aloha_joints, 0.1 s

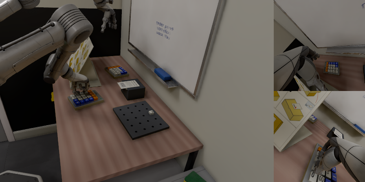R joints 115 22 -120 119 55 -63 142, 564 70 797, 2 2 -100, 99 -12 1, 5, tips 17 36 122, 18 67 124, 7 48 72, -10 45 64. L joints 116 41 -96 47 -91 81 -122, 799 163 1113, 0 0 -100, -87 -50 0, 104, tips 9 10 133, 25 -112 135, 6 -113 135, -11 -113 131. Torso joints 569. Base. Camera 214 -817 1379, 56 65 -51, 79 -61 8
[2.020, 0.716, -1.672, 0.822, -1.591, 1.420, -2.135, 1.00, 0.009, 0.010, 0.133, 0.025, -0.112, 0.135, 0.006, -0.113, 0.135, -0.011, -0.113, 0.131, 2.008, 0.390, -2.087, 2.082, 0.968, -1.095, 2.478, 0.05, 0.017, 0.036, 0.122, 0.018, 0.067, 0.124, 0.007, 0.048, 0.072, -0.010, 0.045, 0.064, 0.569, 0.000, 0.000, 0.000]

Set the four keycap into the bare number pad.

[2.020, 0.716, -1.672, 0.823, -1.591, 1.420, -2.135, 1.00, 0.009, 0.010, 0.133, 0.025, -0.112, 0.135, 0.006, -0.113, 0.135, -0.011, -0.113, 0.131, 2.007, 0.391, -2.087, 2.081, 0.968, -1.094, 2.476, 0.06, 0.017, 0.035, 0.122, 0.019, 0.067, 0.124, 0.007, 0.048, 0.072, -0.010, 0.044, 0.065, 0.569, 0.000, 0.000, 0.000]
